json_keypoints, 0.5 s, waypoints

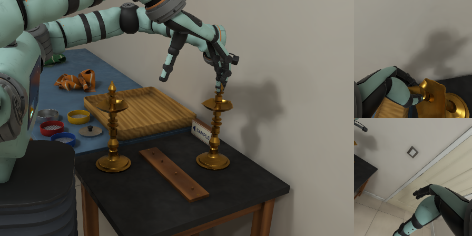R 417 -335 489, 0 0 -100, 100 0 0, 81, tips 13 -10 103, 18 89 104, 3 90 105. L 635 212 269, 0 0 -100, -54 -84 0, 15, tips 13 -24 104, 18 -51 106, 4 -52 105. Base. Camera 263 -981 701, 18 90 -40, 98 -18 5
{"right": {"points": [416.6, -335.1, 609.5, 366.2, -335.0, 489.5, 466.8, -335.0, 489.5], "thumb": [12.6, -10.4, 103.3], "index": [17.8, 89.0, 104.3], "middle": [3.4, 89.6, 105.3]}, "left": {"points": [635.1, 212.3, 389.2, 625.9, 197.8, 269.2, 644.6, 227.2, 269.3], "thumb": [13.0, -24.1, 104.4], "index": [17.9, -51.5, 105.6], "middle": [3.7, -51.8, 105.4]}, "base": [0.0, 0.0, 0.000]}

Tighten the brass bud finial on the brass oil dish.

{"right": {"thumb": [12.6, -10.3, 103.3]}, "left": {"points": [636.5, 211.4, 388.6, 626.3, 208.1, 268.7, 645.6, 214.8, 268.6], "thumb": [13.3, -34.0, 102.0], "index": [17.5, -45.0, 103.4], "middle": [3.6, -47.7, 104.4]}}
